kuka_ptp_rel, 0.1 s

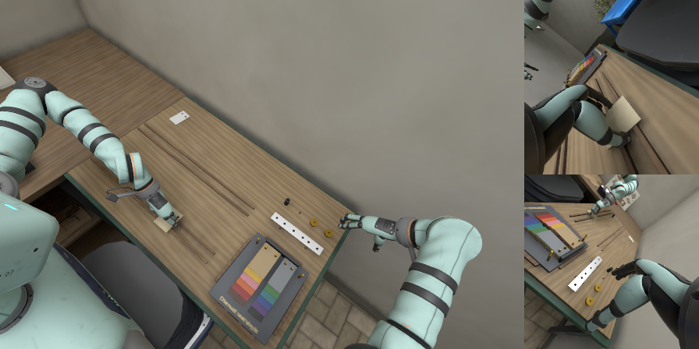R joints 75 68 -46 55 159 -121 -41, 554 -383 1025, 0 0 -100, 0 100 0, 81, tips 13 -10 103, 18 89 104, 3 90 105. L joints 73 67 -84 140 80 -45 13, 297 83 874, 1 -1 -100, -1 100 -1, 34, tips 13 -7 104, 13 -71 105, 6 -36 60. Torso joints 227. Base. Camera 220 -240 1599, 47 24 -85, 61 -79 11

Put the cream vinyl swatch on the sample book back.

L: PTP_REL {A1 0.16, A2 0.18, A3 0.01, A4 -0.07, A5 0.43, A6 0.11, A7 -0.39}
L: GRIP(18.7)
L: SET_index({index_x -0.1, index_y 1.3, index_z -0.1})
L: SET_middle({middle_x 0.0, middle_y 0.0, middle_z -1.3})
